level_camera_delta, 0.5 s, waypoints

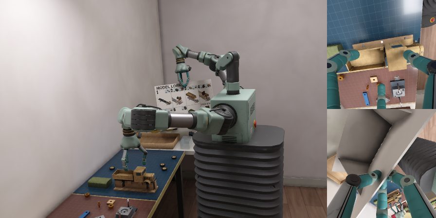R 118 310 1993, 8 97 -25, 28 -26 -93, 0, tips 0 -8 146, 5 5 146, -5 5 146. L -195 571 1323, 0 100 0, 100 0 8, 93, tips 0 55 147, 48 -27 146, -47 -27 146. Base. Camera 704, -2 23 97, 100 8 0

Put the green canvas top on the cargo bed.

R500498500500500500527t500523484i473483476m526483477 L369534535500415500501t500500500i500500500m500499500 B500500500
